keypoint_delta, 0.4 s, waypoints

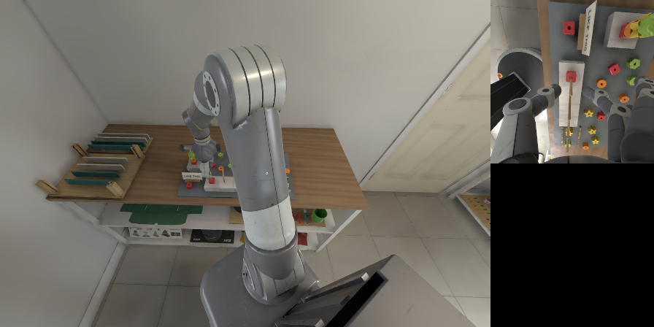R -164 648 531, 0 100 1, 2 -1 100, 39, tips 0 -33 176, 30 113 166, 0 30 178, -30 114 165. Base. Head -33 49. Camera 789, 0 75 66, 100 0 0

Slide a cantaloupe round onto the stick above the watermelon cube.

R516469551502500493498501502t500500500i500511491m500501500r500512490 B500500500 E500500
